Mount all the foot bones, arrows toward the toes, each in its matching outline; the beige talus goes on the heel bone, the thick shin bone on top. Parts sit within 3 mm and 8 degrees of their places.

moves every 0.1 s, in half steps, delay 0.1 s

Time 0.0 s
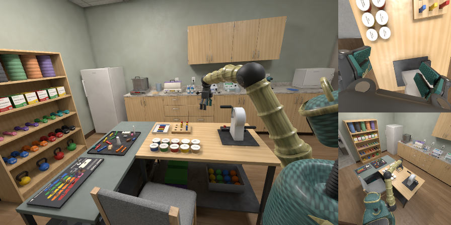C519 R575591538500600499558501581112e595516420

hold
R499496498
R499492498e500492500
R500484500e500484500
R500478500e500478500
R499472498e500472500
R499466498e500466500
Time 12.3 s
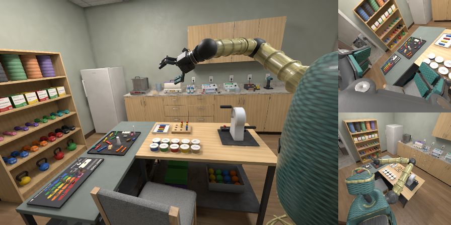C519 R499511447422547541562568540112e640482498

R490518461522480463500e446496491
R492516457520478463500e448496490
R493516454518476464500e450496489
R497516453516474465500e453498490
R499514453516472465500e453500490
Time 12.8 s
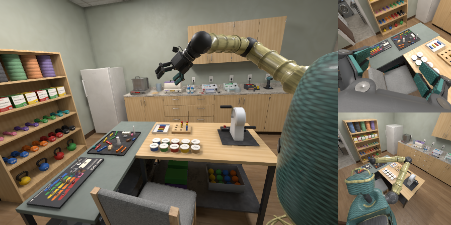C519 R497516436434565537569533565112e626481495

R499514453515472466500e453502490
R501514453514472469500e454502489
R503512452512470470500e456502488
R508510452510468471500e459504489
R508508454510468471500e459504489
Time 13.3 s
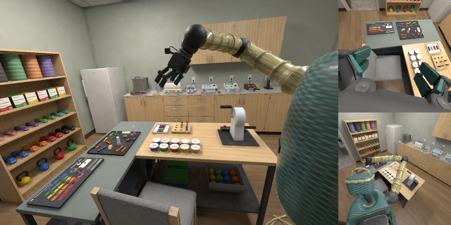C519 R498520423447579529553504585112e613481492

R509506455508468471500e460504486
R508506454506468472500e463504487
R511504454506466475500e463506487
R512504456506466475500e463508489
R513504458504468476500e465508488
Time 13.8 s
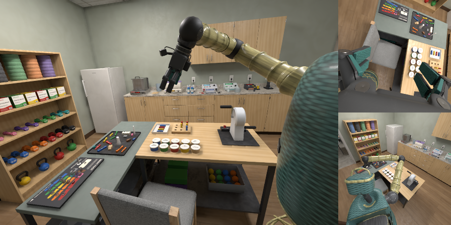C519 R501521410461590520522487597112e602482489

R514502460503468479500e467506487
R514500460501470479500e470506488
R515500462501470479500e470508488
R514498464500470482500e471508487
R513496467501470484500e472506489
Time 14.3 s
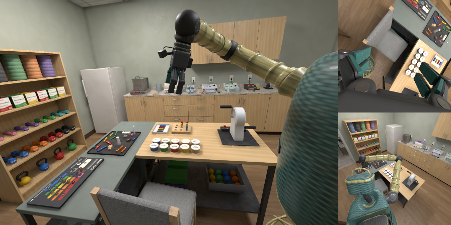C519 R505522399475596512489484598112e593484486

R514496469499472485500e474506488
R515498471499474485500e474508488
R513498471499474485500
R512496474498476487500
R513494476497478488500
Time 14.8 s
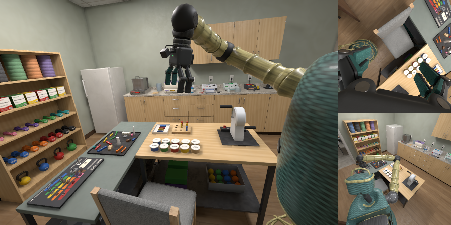C519 R508521391486599507461488591112e586486483

R514494478497478488500
R510496480497480490500
R509498482498482492500
R510496484498484492500
R508496485498486492500
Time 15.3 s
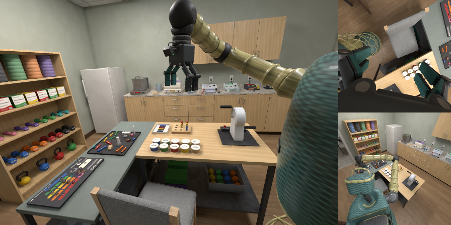C519 R511520386494600502443495582112e582487481

R507496488499488494500
R505496488500490496500
R505496491498492496500
R504498494498492496500
R503498496
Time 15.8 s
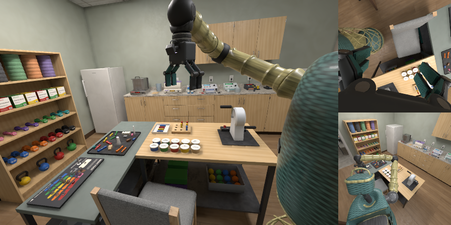C519 R513519383499600500435499576112e579488479

R503498496499498498500
hold
hold
hold
R499500498500538500500
R499500498500578500500
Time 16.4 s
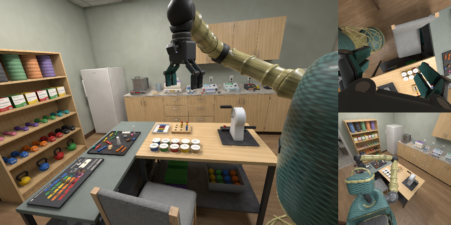C519 R514518382500600500434500575112e579488479

R502498499500592500500
R502498499500594500500
R500500500500594500500
R500500500500592500500
R499500498501592502500e523460489
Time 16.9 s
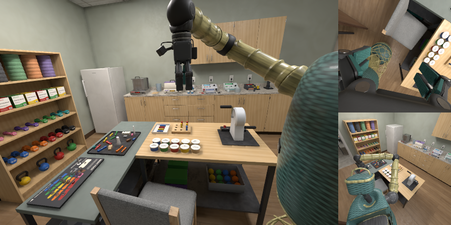C519 R514518382501600500512500599112e586476476

R499498498501592502500
R500498500498592501500
R500500500498592501500
R502500499500592500500
R501498497500592500500
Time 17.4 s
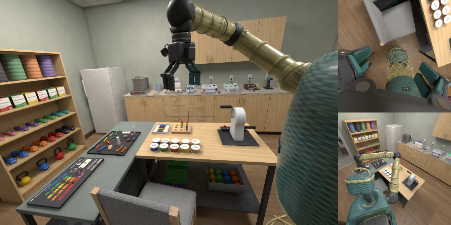C519 R513519382500600500585500553112e593464472

R499498498501592502500
R500500500501592502500
R500500500500592500500
R500498500498592501500
R500498500498592501500
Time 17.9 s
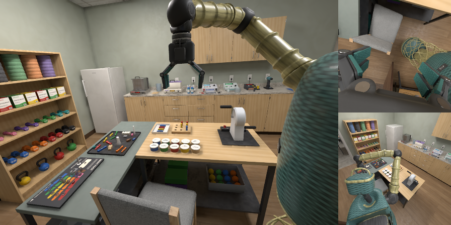C519 R513519382500600500594500467112e600450464

R502500499500592500500
R501500497501592502500
R499498498501586502500
R500498500500552500500e519468466
hold
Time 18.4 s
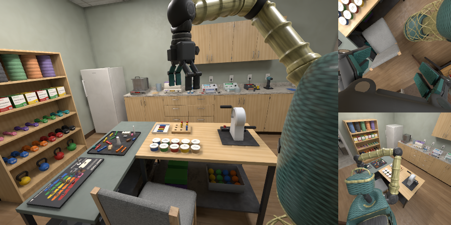C519 R513518382500600500535500406112e608437452

hold
R498500501500500500500
hold
hold
hold
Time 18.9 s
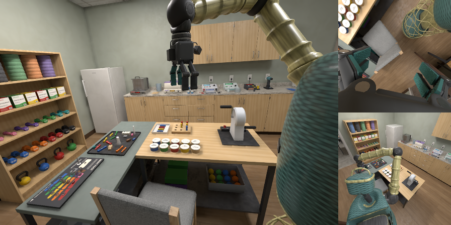C519 R513518382500600500527500404112e609435450

hold
hold
hold
hold
hold
R500506500500494500500
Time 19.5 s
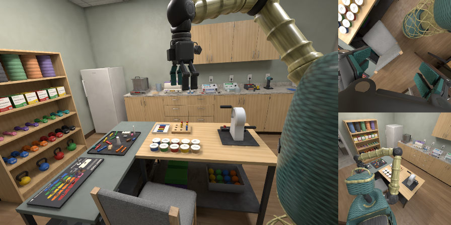C519 R513518382500600500527500404112e609435450

R502514499500486500500
R500524500500478500500
R497532499500472500500
R499536498500466500500
R500540500500462500500
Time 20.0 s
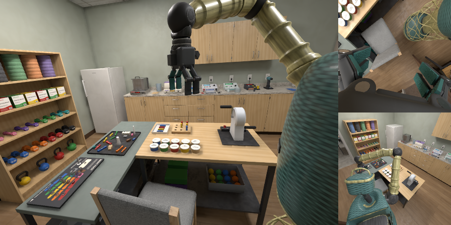C519 R513523382500600500542500409112e606438453

R500540500500462500500
R500540500500464500500
R499540498500464500500
R499540498500462500500
R500540500500462500500
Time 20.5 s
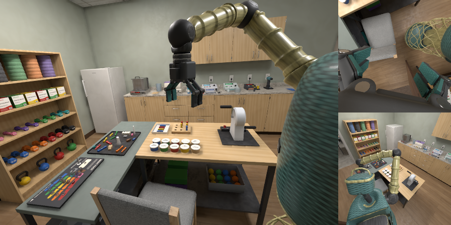C519 R513535382500600500572500430112e600447460

R500540500500462500500
R500542500500462500500
R500542500500464500500
R500540500500464500500
R500540500500462500500
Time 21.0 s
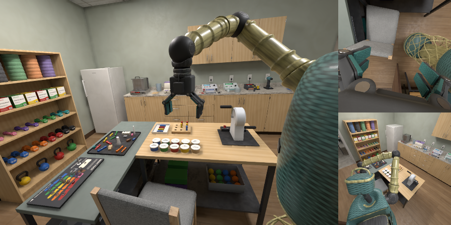C519 R513546382500600500592500461112e593456465

R500540500500462500500
R499540498500464500500
R499540498500464500500
R500540500500462500500
R500540500500462500500
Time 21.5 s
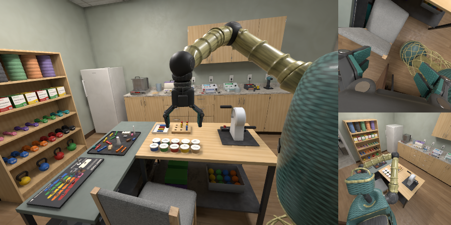C519 R513557382500600500600500496112e587465470

R500540500500464500500
R499540498500464500500
R499540498500462500500
R499540498500462500500
R500540500500464500500
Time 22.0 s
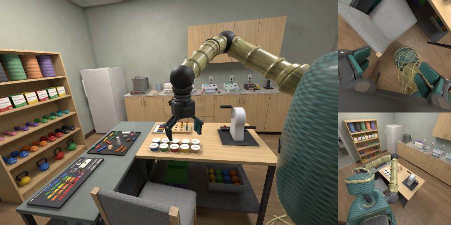C519 R513569382500600500595500533112e582475473

R500540500500464500500
R500540500501462502500
R502542499500462500500
R502540499500464500500
R500536500500468500500
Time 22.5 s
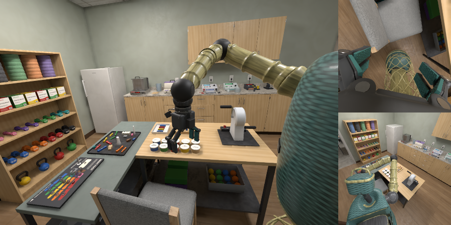C519 R513580382500600500577500564112e578484476

R500530500500472500500
R499522498500480500500
R499514498501486502500
R500508500501492502500
R500504500500496500500
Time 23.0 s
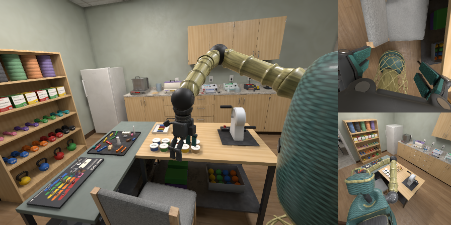C519 R513588382500600500559500581112e575490477

hold
hold
hold
B500500497
B500500493
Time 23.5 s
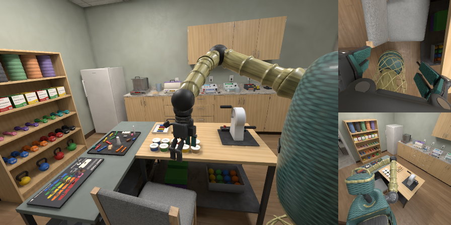C519 R513588382500600500558500582112e575490477

B500500488
B500500482
B500500477
B500500472
B500500467
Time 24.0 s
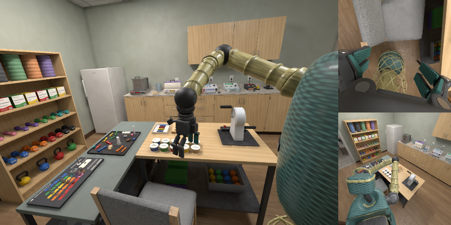C519 R517588390500600500563500578112e583490480

R503500501 B500500462
B500500458
B500500454
B500500449
B500500445
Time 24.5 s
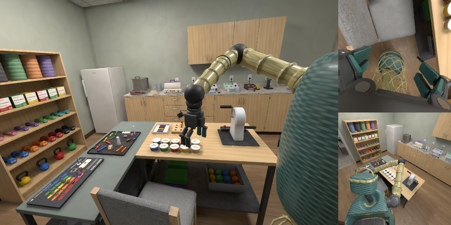C519 R529588407500600500575500567112e607490485

B500500441
B500500437
B500500434
B500500431
B500500428
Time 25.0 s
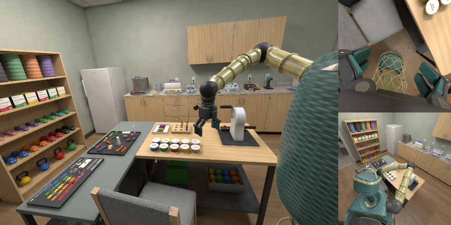C519 R552588429500600500588500547112e645490486

B500500426
R500498500 B500500423
B500500421
R502500499 B500500420
B500500418
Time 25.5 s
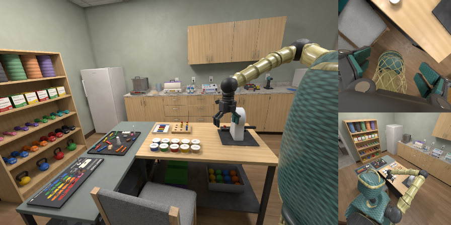C519 R586588447500600500598500519112e691490475

B500500416
B500500415
B500500416
B500500415
B500500415
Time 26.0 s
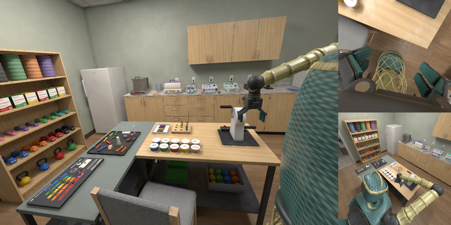C519 R627588455500600500599500487112e736490448

B500500416
B500500416
B500500417
B500500419
B500500421
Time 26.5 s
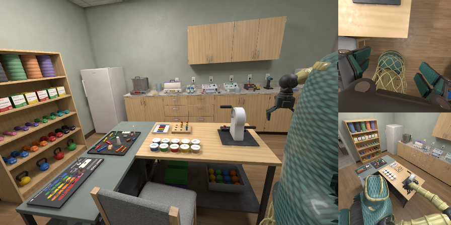C519 R669588449500600500590500456112e770490407

B500500422
B500500425
B500500428
B500500431
B500500433
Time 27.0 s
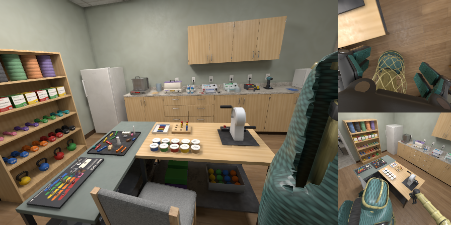C519 R703588432500600500573500432112e787490363

B500500436
R498498501 B500500441
B500500445
B500500449
B500500453
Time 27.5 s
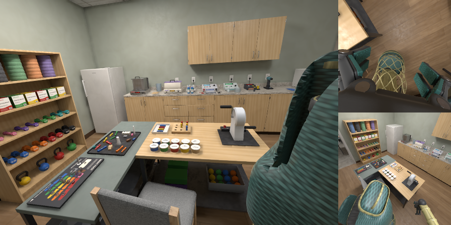C519 R726588413500600500556500417112e792490324

B500500457
B500500461
R499500503 B500500466
B500500471
B500500477
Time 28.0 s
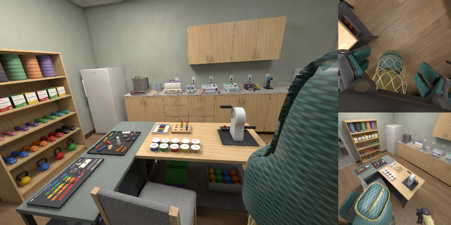C519 R738588397500600500542500409112e790490299

R498500501 B500500482
R496500502 B500500487
B500500491
hold
R501500502 B504500500
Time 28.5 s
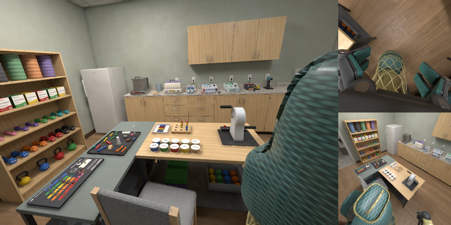C519 R741588392500600500537500407112e788490289

B512500501
B520500500
B527500500
B535500501
R500500500 B542500501
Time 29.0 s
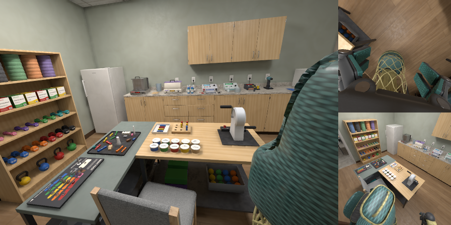C519 R751588396500600500537500407112e795490292

B548500500
B553500500
B557500500
B560500500
B563500501
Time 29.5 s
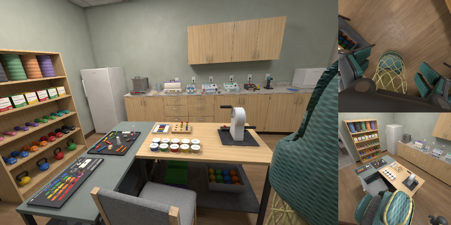C519 R777588406500600500538500407112e821490302

B564500501
B563500500
B562500500
B560500500
B556500500
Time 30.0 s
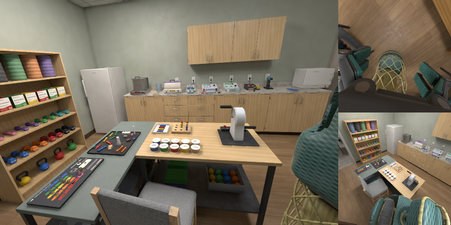C519 R809588419500600500538500407112e853490315

B552500501
B547500501
B540500500
B533500500
B526500500
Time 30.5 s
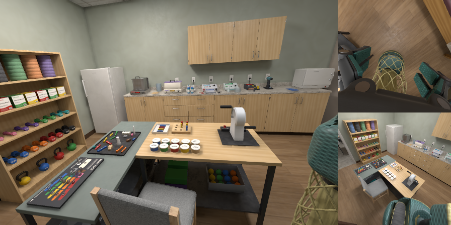C519 R834588429500600500538500407112e878490326

B518500500
B509500500
B504500502
B506500509
B512500518
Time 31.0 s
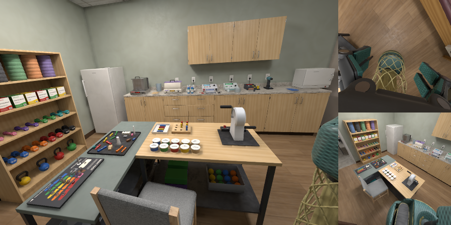C519 R839588432500600500538500408112e887490329

B518501527
R503504505 B525501537
B531501544
B536502551
B541502559
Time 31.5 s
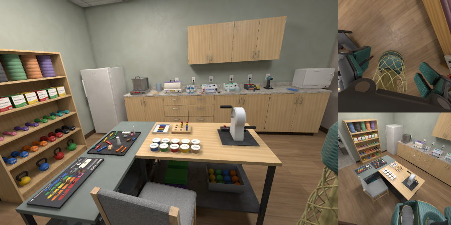C519 R841588453500600500550500414112e900490353

B546503564
R500500504 B550503571
B553504574
B554504577
B556504577
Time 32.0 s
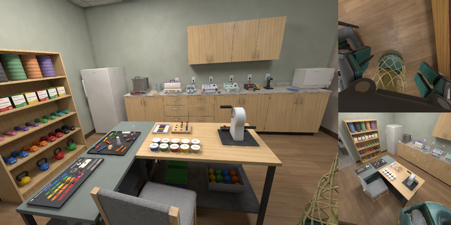C519 R837588494500600500572500430112e920490411

B557504578
B555504578
B554504577
B552504573
B550504570
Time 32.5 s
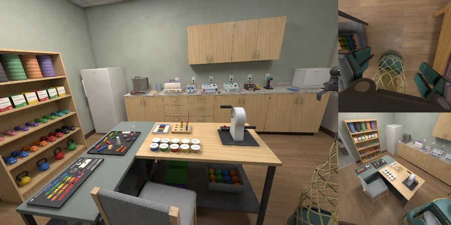C519 R820588536500600500589500455112e923490482

B546503564
B541503557
B536502551
B531502542
B525502535
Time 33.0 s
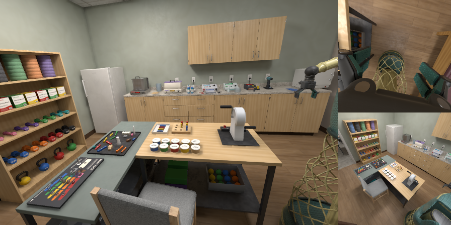C519 R799588563500600500597500476112e911490537

R501500497 B519501526
B513501516
R503498496 B506501508
hold
hold
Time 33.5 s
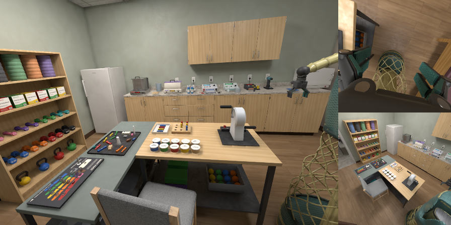C519 R792589571500600500598500483112e903490556

R499498498
hold
hold
hold
B500500500
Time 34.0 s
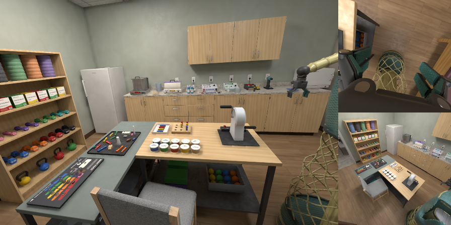C519 R791588571500600500599500483112e903490556

R497504499
R494514496e486488503
R490530494498498501500e465470502
R487544491e452458501
R489554492498498501500e440450500
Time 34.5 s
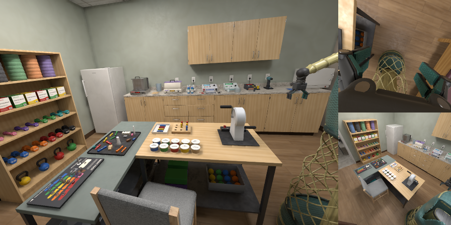C519 R790593570500600499599500484112e900487557

R496558497e432442498
R507558501e428442495
R515552504500502500500e433446491
R520540508502504499500e441452489
R518528509e454464489
